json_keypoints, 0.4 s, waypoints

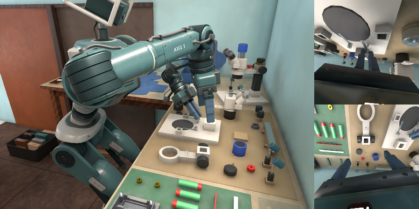R 407 -262 192, 17 2 -99, -13 99 0, 98. L 408 -35 55, 57 -40 -71, 57 82 0, 12. Base. Camera 325 -852 472, -9 91 -41, 100 10 -1
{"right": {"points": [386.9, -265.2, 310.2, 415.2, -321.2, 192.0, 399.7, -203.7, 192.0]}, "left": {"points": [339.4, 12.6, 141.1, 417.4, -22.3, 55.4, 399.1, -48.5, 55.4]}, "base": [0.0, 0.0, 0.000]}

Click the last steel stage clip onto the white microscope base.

{"left": {"points": [339.5, 11.5, 134.8, 414.0, -27.4, 48.5, 402.5, -43.8, 48.3]}, "base": [-0.1, 0.0, 0.000]}
